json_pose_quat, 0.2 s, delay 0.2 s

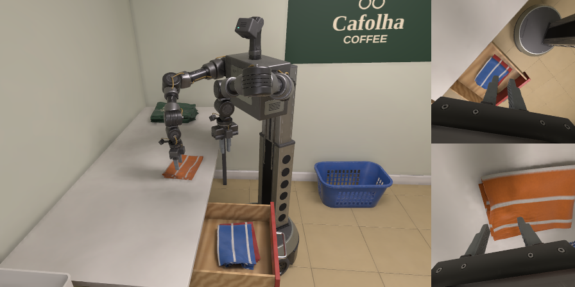R 505 -45 875, -7 -8 -99, -57 -82 11, 57. L 367 259 1072, 0 -1 -100, -100 1 0, 20. Base. Camera 904 1323 1723, -37 -81 -46, -90 44 -4
{"right": {"position": [0.505, -0.045, 0.875], "rotation": [0.050, 0.953, -0.298, -0.019], "gripper": 0.057}, "left": {"position": [0.367, 0.259, 1.072], "rotation": [0.003, 0.705, -0.709, 0.003], "gripper": 0.020}, "base": [0.000, 0.000, 0.000]}

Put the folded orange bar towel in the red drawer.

{"right": {"position": [0.506, -0.044, 0.872], "rotation": [0.056, 0.950, -0.306, -0.019]}, "left": {"position": [0.368, 0.259, 1.072]}}
